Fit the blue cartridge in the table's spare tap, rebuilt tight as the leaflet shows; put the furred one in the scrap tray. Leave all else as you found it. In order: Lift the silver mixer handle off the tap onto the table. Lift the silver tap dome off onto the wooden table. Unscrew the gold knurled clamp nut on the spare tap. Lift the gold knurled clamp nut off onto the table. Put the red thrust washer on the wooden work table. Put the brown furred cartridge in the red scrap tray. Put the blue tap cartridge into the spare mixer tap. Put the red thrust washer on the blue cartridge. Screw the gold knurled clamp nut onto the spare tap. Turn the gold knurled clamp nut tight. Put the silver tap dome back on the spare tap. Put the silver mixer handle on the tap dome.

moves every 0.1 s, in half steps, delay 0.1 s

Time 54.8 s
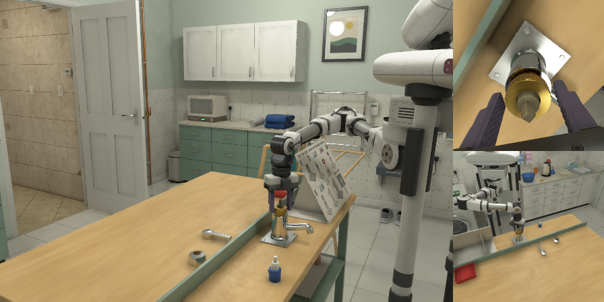C512 R547619554500600500597500524057e617547610

R500500500500614500500
R500500500500612500500
R500500500500612500500
R500500500501614498500
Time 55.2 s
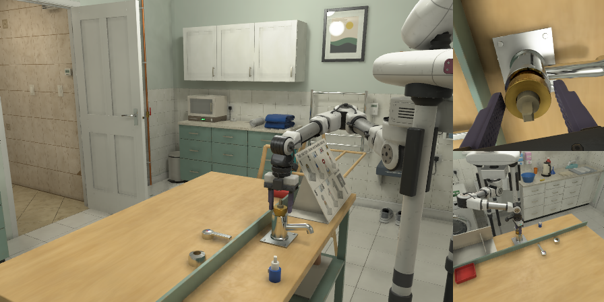C512 R547619554500600500585500447057e617544609

R500500500501614498500e497488497
R500500500500614500500
R500498500500614500500
R500498500501614498500
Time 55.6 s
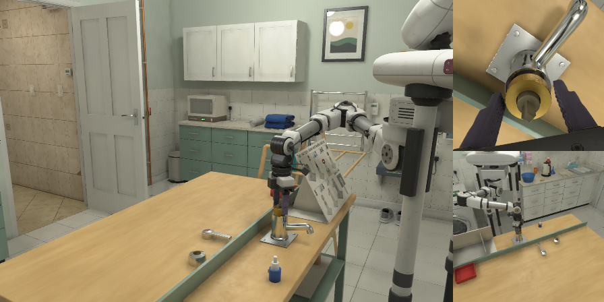C512 R547619554500600500520500402057e616541608

R500500500501612498500
R500502500500612500500e499490497
R500500500500614500500
R500500500501614498500
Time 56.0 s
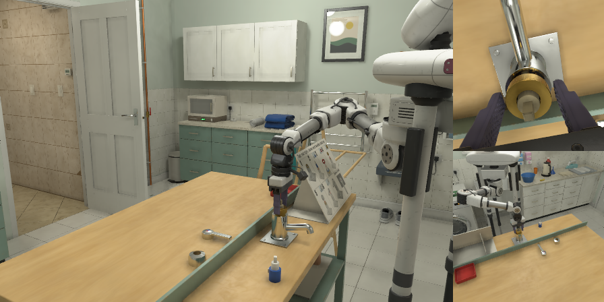C512 R547619554500600500444500417057e616537607

R500500500501612498500
R500500500500612500500
R500500500500614500500
R500500500501590498500e498498499
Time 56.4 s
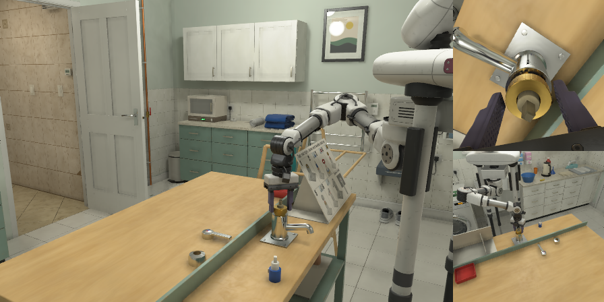C512 R547619554500600500401500483057e615534606

R500500500501546498500
R500500500500514500500
hold
R500500500500500500460
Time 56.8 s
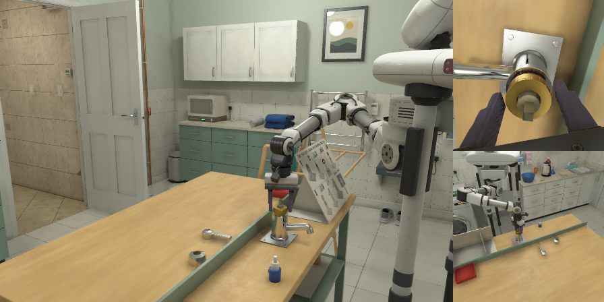C512 R547619554500600500401500514057e615533606

R500500500500498500460
R500500500500498500460
hold
R500500500500500500460
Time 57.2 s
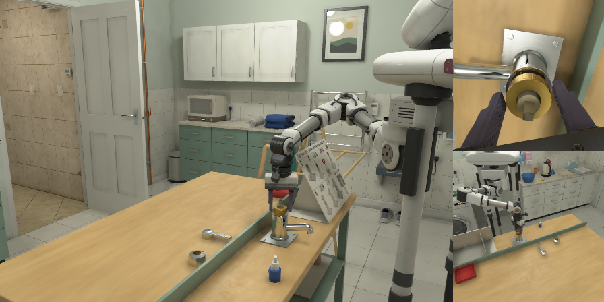C512 R547619554500600500401500514048e615533606

R500500500500500500490
R500500500500476500490
R500500500500434500490
R500500500500402500500
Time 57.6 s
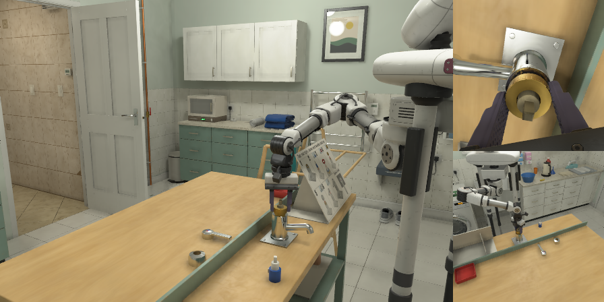C512 R547619554500600500400500502047e615534606

R500500500500388500500
R500500500499386502500e505526509
R500498500499386502500
R500498500499386502500
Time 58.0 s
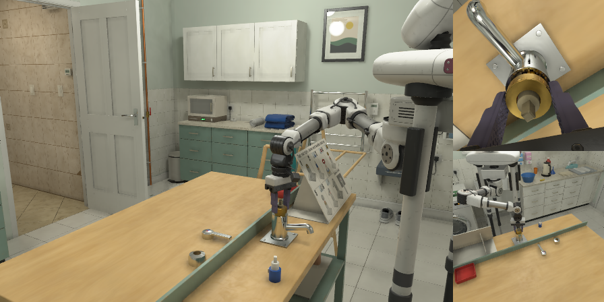C512 R547619554500600500427500431047e616537607

R500498500499386502500
R500498500497386501500
R500498500497388501500
R500498500497388501500
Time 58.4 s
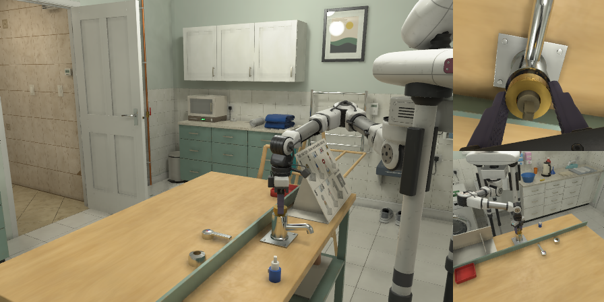C512 R547619554500600501499501400047e616541608

R500498500497386501500
R500498500497386501500
R500498500497386501500
R500498500498386499500
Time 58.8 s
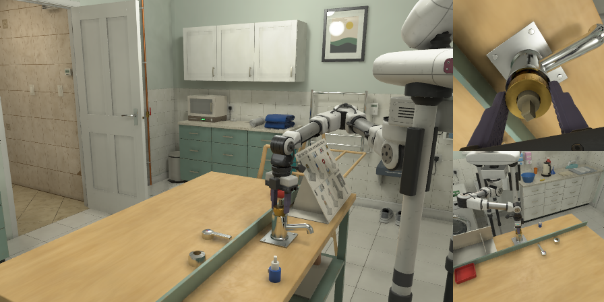C512 R547619554500600500571501430047e616544609

R500498500500386500500e499518502
R500498500500386500500
R500498500500388500500
R500498500500388500500
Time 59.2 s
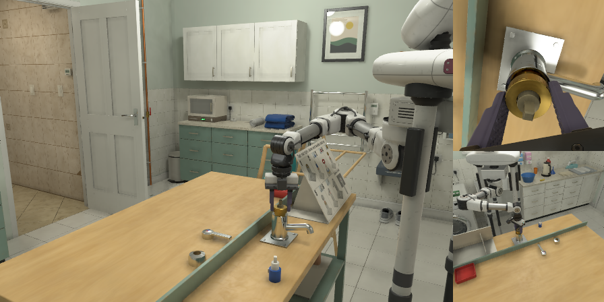C512 R547619554500600500600500503047e617547610

R500498500500386500500
R500498500500386500500
R501498498498386499500
R501498498498386499500
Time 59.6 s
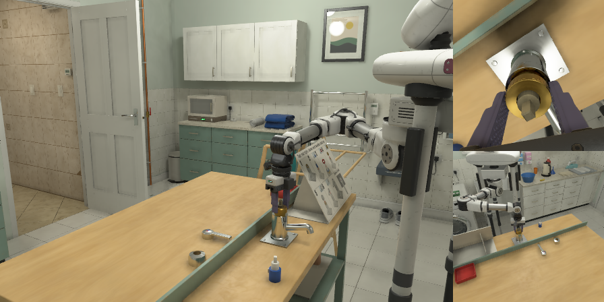C512 R547619554500600500568500573047e617549610

R501498498499386502500
R500498500499386502500
R500498500500386500500
R500498500500410500500e501516503
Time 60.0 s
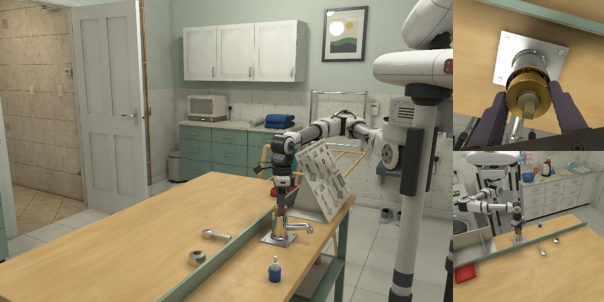C512 R547618554500600500494500600047e617550610

R500500500500454500500
hold
R500500500
R500500500500500500500
hold
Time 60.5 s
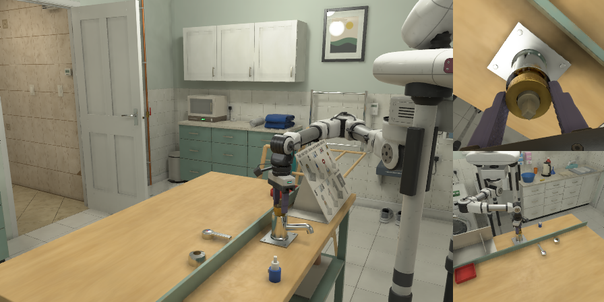C512 R547618554500600500464500593047e617552610

R500500500
R500498500
R500494500
R500488500
R500480500
R500466500
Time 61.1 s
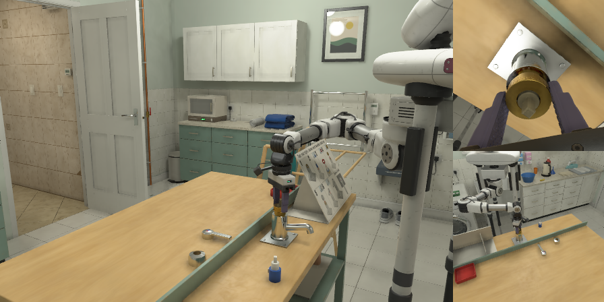C512 R547617554500600500464500593047e617552610

R500444500
R484440497500504500500
R456452491500514500500
R426474484500522500500
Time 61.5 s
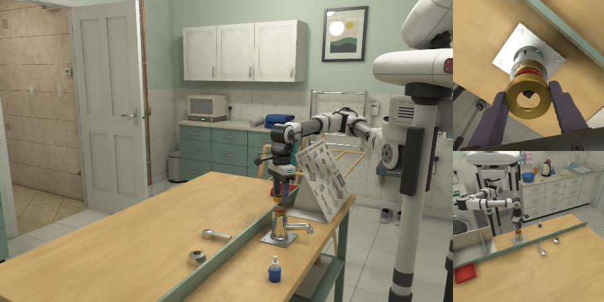C512 R546608554500600500465500594047e617547610

R406492480500528500500
R397508476500532500500
R394518477500534500500
R394526477502534501500
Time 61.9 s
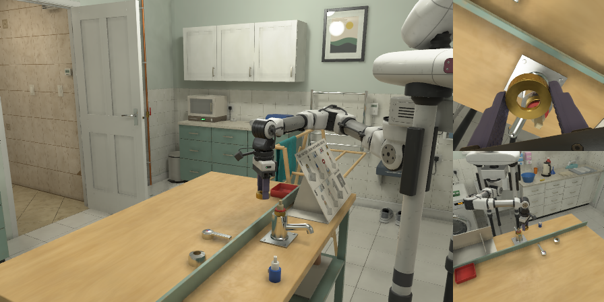C512 R529605550501600500483500599047e600545604

R396534478502534501500
R398538479501534503500
R398538479501532503500
R398538479501532503500
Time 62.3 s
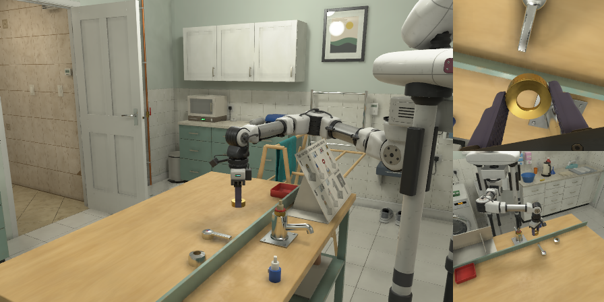C512 R507611546501600500507500600047e582548595

R396538478502534501500
R398540479500534500500
R398540479501534503500
R404546479501530503500
